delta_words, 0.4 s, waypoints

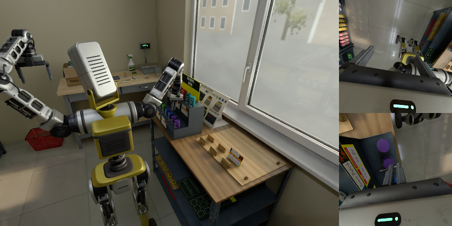R 25 640 1254, -16 98 -15, -90 -21 -38, 8. L -694 291 914, 0 100 0, 91 0 42, 110. Base. Camera 874, 0 48 88, 100 0 0

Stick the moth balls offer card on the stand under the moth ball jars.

R right 0 tipaway 0 open 1 L near 1 tipaway 0 B389500501
